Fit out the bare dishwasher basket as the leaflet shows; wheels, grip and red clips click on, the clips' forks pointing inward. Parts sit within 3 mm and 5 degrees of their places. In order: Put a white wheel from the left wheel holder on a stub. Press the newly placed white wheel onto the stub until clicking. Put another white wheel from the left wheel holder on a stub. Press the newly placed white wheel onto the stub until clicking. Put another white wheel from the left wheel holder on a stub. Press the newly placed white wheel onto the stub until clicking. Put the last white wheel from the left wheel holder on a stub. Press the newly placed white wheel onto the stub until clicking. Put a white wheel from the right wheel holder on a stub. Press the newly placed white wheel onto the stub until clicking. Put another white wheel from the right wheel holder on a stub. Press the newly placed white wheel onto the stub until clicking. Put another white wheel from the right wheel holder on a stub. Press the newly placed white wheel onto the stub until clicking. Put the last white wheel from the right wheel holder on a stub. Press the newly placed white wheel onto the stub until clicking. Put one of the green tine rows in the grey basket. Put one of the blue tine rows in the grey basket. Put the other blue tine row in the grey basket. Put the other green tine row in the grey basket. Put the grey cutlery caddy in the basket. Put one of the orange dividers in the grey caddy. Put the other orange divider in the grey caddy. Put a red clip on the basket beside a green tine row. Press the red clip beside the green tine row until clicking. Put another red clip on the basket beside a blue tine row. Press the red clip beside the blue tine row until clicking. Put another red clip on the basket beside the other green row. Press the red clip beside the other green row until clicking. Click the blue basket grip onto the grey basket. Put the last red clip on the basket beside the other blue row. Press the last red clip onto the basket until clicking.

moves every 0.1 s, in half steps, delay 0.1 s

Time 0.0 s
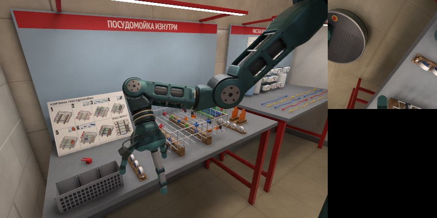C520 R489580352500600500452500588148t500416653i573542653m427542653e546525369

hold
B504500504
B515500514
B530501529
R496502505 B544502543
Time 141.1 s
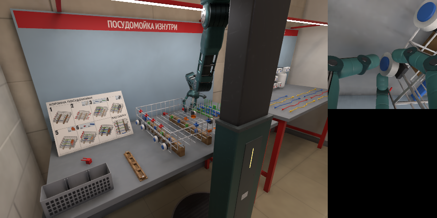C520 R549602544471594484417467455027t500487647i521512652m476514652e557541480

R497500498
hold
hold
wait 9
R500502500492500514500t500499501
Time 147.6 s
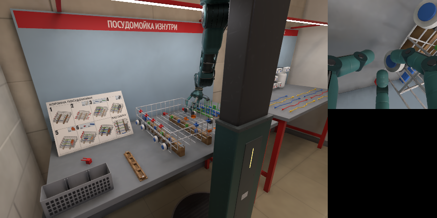C520 R551602546449581471429441461027t500479652i519511652m481511653e563536491

R498476499t500498500i502501500m498501500
R503454502501500496500t500497500
R526440512507498485500
R553440526513498477500
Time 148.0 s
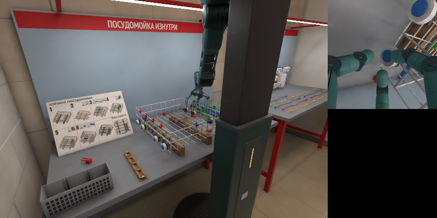C520 R552596547451582472428443461030t500477652i520511652m480512653e563537490

R574450535517498472500
R588466540517498472500
R594484543517498472500i501500500
R595496544515500474500
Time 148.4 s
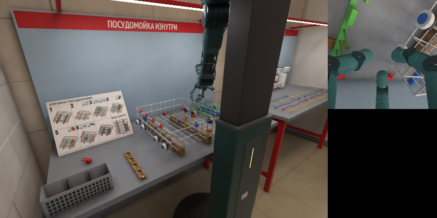C520 R569587554468593482419463454031t500476652i520512652m479512653e566535492

R595504541515500474500
R596510539515498474500
R596518539514498475500
R592522538516500477500
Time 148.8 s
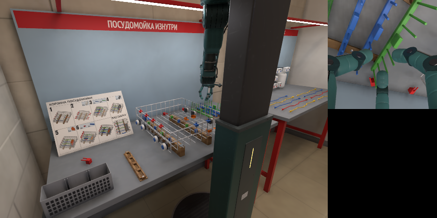C520 R590588563486599492415484450032t500476652i521512652m479512653e570533495

R579524531513500480500
R562522525511498483500
R535516514
R512506504504500495500
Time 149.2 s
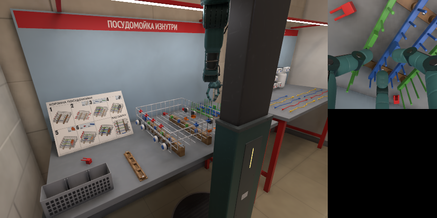C520 R605593570499600499414499449032t500476652i521512652m479512653e573531498

hold
R498500499
R500504500
R500528500
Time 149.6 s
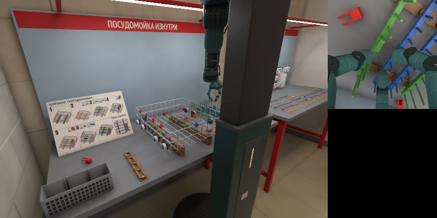C520 R606593570500600500414500449032t500476652i521512652m479512653e573531497

R499552502
R499558502
R499552502
R500540500
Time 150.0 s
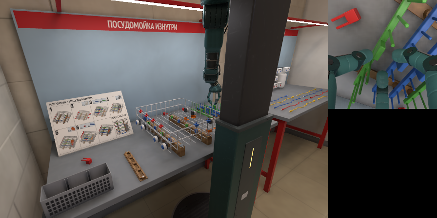C520 R606603570500600500414500449032t500476652i521512652m479512653e574529500

R498530499
R501516498
hold
hold
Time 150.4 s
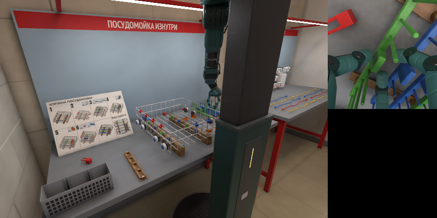C520 R606608570500600500414500449032t500476652i521512652m479512653e574528501

Rt500503500i498499500m503498500
R498500499t500508500i493496500m508495500
Ri494497500m505497499
Rt500506498i492495497m509495496
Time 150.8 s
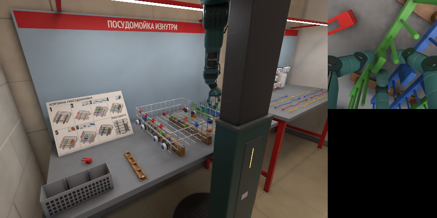C520 R606608570500600500414500449020t500482652i517510653m485509653e574528501

Rt500501500i498499500m503499500
Ri496498500m499500500
Rt500499500i498499501
Rt500501500m501500500
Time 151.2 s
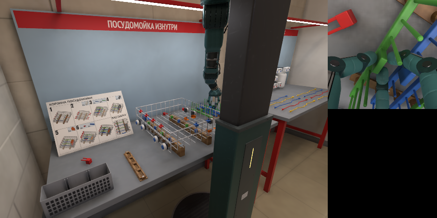C520 R606608570500600500414500449016t500482653i513507652m486508652e574528501

Rt500509496i491495494m511493494
Rt500517492i482489488m521488488
R500498500t500521489i477487483m524486483
R500494500t500521488i481489487m519489487
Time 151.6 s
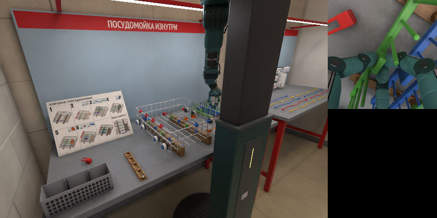C520 R606608570500600500414500449005t500483652i507504649m493504649e574528501

R500488500t500523487i484490488m517490488
R500482500t500522488i485490489m516490489
R498478499i485490489m516490489
R498476499i485490489m516490489
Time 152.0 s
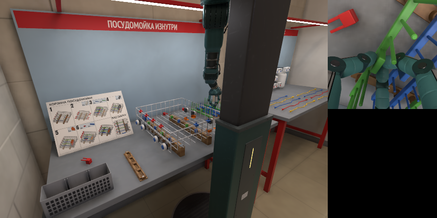C520 R606605570500600500414500449005t500483652i507504649m494504649e574529500

R500476500i486489489m515489488
R500484500i486489489m515489488
Rt500523487i486489489m515489488
Ri487489490m515489489
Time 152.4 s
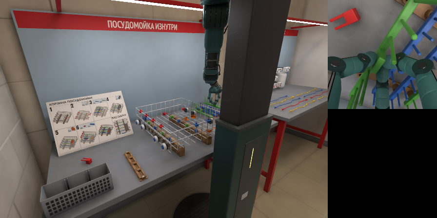C520 R606602570500600500414500449005t500483652i507504649m494504649e574530499

Ri487488490m514488489
Ri487488490m514488489
Ri487488490m514488489
R502500501i488488490m514488489
R503500502i488487490m514487489
Ri488487490m513487489
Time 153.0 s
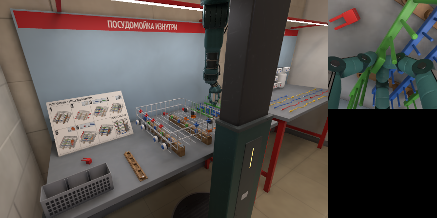C520 R606602570500600500414500449005t500483652i507504649m494504649e574530499

R502498501t500523486i489487490m513487489
Ri489487490m513487489
Rt500524486i489487490m513487489
R497484498500496500500i489487490m512487489
R486452495503488500500i490486490m512487489
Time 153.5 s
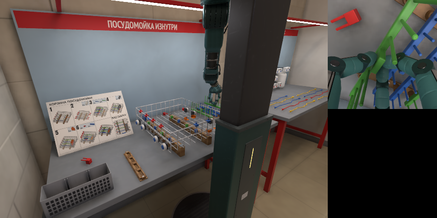C520 R606601570500600500414500449005t500483652i507504649m494504649e574530498

R471426488506480499500i490486491m512487490
R453416476506474499500i490486491m512487490
R437420466503472500500i491486491m511487490
R427430461500470500500i491486491m511486490
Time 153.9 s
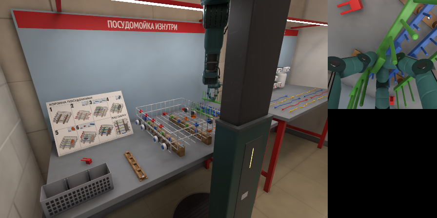C520 R599586567501600504423503437005t500483652i507504649m494504649e569537488

R421440459500468500500i491486491m511486490
R416448455500468500500t500524485i491486491m511486490
R416454452500468500500i492486492m510486491
R413458450499468502500i492486492m510486491
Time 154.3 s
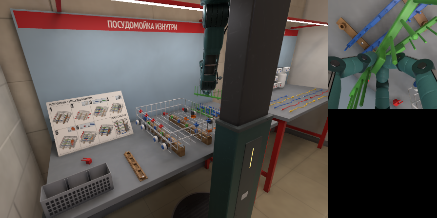C520 R583574558501600505439504421005t500483652i507504649m494504649e563542479

R411462448499468502500t500525485i492486492m510486491
R409466447499468502500i492486492m510486491
R409472447498468499500i493486492m509486491
R409478444498468499500i493485492m509486491
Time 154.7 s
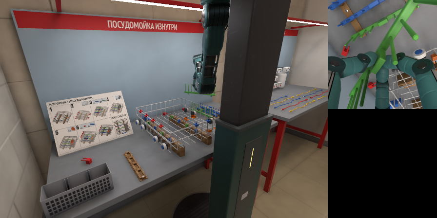C520 R564566547500600505458505409005t500483652i507504649m494504649e559544471

R407486443498468499500i493485492m509486491
R409494442498466499500i493485493m509486492
R407502440497466500500i494485493m508486492
R408508439497466500500i494485493m508486492
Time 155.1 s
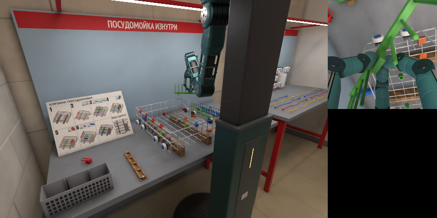C520 R545563535500600505482505402005t500483652i507504649m493504649e556546463

R410514440498466499500i494485493m508486492
R413520440498466499500i494485493m508485492
R414528441497466500500i494485493m508485492
R417538440497468500500i494485493m507485492
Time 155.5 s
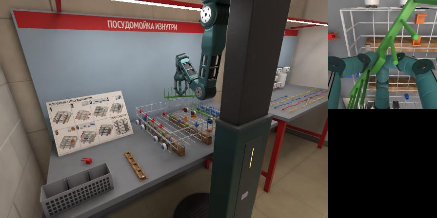C520 R526566522501600504507504400005t500483652i507504649m493504649e556547455

R420548443499468502500t500525484i494485493m507485492
R425556444498468503500i494486493m507485492
R426560445498468503500i494486493m507485492
R428562446498468503500i494486493m507485492
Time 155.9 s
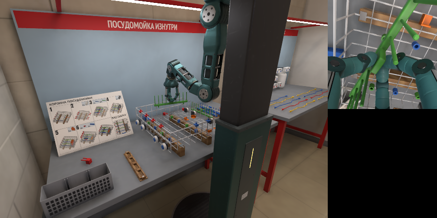C520 R510577510500600503530503405005t500483652i507504649m493504649e559547450

R435560450498470503500i494486493m506484492
R445554457498474503500i494486493m506484492
R461540469498482503500i494486493m506484492
R481520485i494486493m506484492
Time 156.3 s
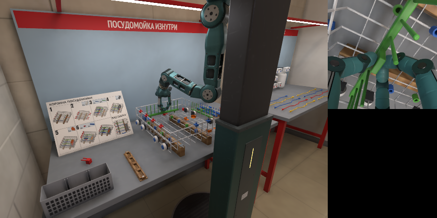C520 R497589500498600501548502413005t500483651i507504649m493504649e561547449

R495504496500496503500i494486493m506484492
Ri494486493m506484492
Ri494486493m506484492
R499500502i494486493m506484492
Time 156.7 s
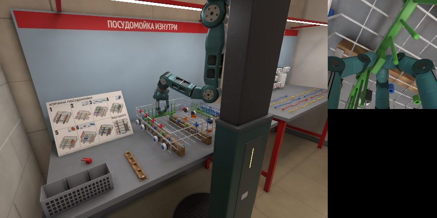C520 R496590499497600501551503414005t500483651i507504649m493504649e561547449

R499504502497500498500i494486494m506484493
R498508503i494486494m506484493
R499510502i494486493m506484492
R500510500i494486493m506484493
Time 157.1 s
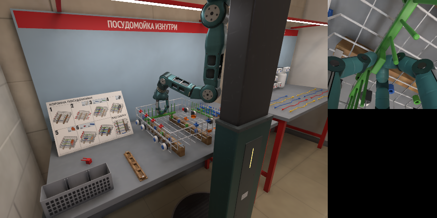C520 R495591499498600500551501414005t500483651i507504649m493504649e560547449

R501508498i494486493m506484493
R500508500i494486493m506484493
R500510500i494486493m506484492
R500510500i494486493m506484492
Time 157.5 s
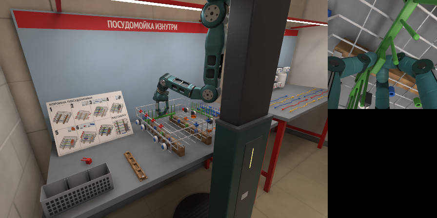C520 R495593499498600500551501414005t500483651i507504649m493504649e560547449

R500510500i494486493m506484493
R500508500i494486493m506484493
Ri494486493m506484493
Ri494486493m506484492
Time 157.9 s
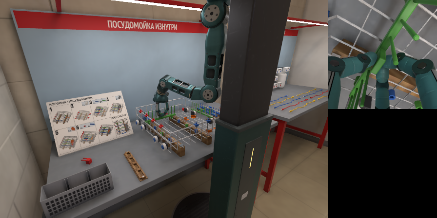C520 R495595499498600500551501414005t500483651i507504649m493504649e561547449

Ri494486493m506484492
Ri494486493m506484492
R500502500t500515493i496494497m505493497
Rt500501500i500499500m500499500
Rt500499500i501500500m499500500
R500502500t500499500i501501500m499501500
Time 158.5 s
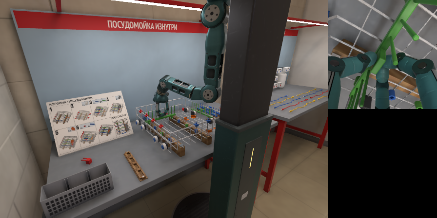C520 R495595499498600500551501414007t500482652i507504649m493504650e561547449

Rt500499499i502501500m498501500
Rt500499499i503502500m497502500
Rt500493499i511507501m489507501
Rt500491500i514508502m486508502
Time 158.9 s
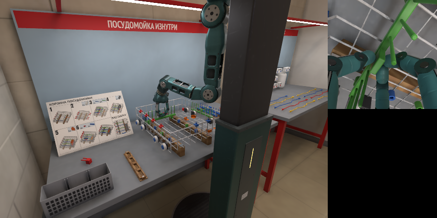C520 R496595499498600500551501414015t500479651i511506649m489506649e561547449

Rt500494501i511506503m489506503
Rt500499501
R500488500t500502500
R500464500t500502500
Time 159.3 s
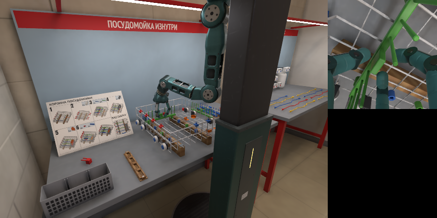C520 R496594499498600500551501414035t500473652i522513652m478513652e561547449

R503438502500504497500t500501500m501500500
R508420506500508497500t500505498i493496497m507496497
R521420516500516500500t500501500i499500500m501500500
R541438529499528502500t500505498i493496497m507496497
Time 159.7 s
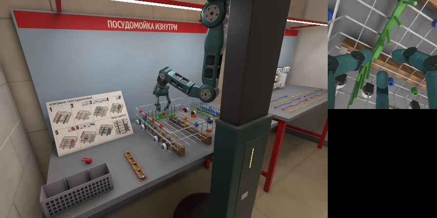C520 R497579501499600500546501411027t500477651i518511651m482511651e557547451

R559458541498536499500t500499501i503502501m497502501
R572472548498540499500t500499501
R578480553500540500500i504502502
R583486557500540500500m498501501
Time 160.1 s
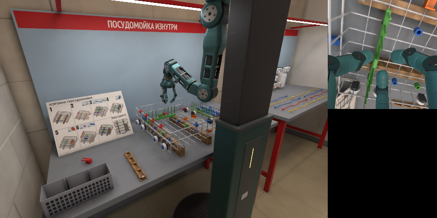C520 R512572510498600500519500402031t500476652i521512652m480512652e557547452

R586492559501540498500
R589494562501538498500
R589498562500538497500
R592500561500540497500
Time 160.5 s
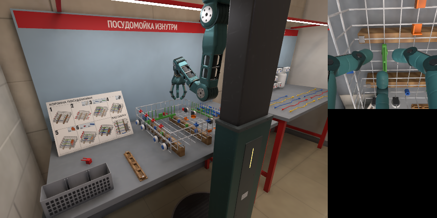C520 R530571523498600500491500400032t500476652i521512652m479512652e557547455

R593504563501540498500
R595508564501540498500
R596514562501540498500
R596522562501540498500
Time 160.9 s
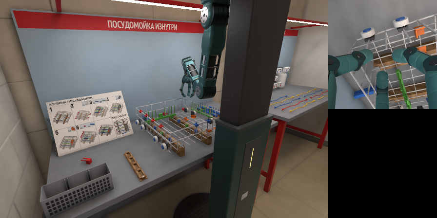C520 R550572536498600500462499407032t500476652i521512652m479512652e557546463

R595530561500538497500
R592536561500538497500
R590542560501538498500
R590546557501538498500
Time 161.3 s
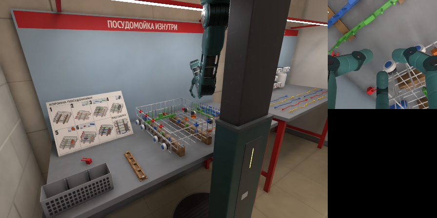C520 R570580548498600500438499422032t500476652i521512652m479512652e560544472

R591546556500538497500
R588546556501536496500
R583546552502534497500
R574540545501530498500
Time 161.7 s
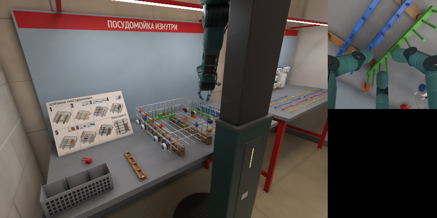C520 R589589560499600500419499441032t500476652i521512652m479512652e565539485

R553528533501522498500
R525514517
hold
R497500498501500498500
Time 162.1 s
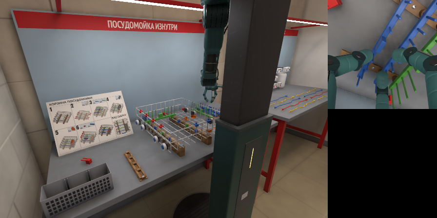C520 R596593564499600500414500449032t500476652i521512652m479512652e568536490

hold
hold
hold
R500500503
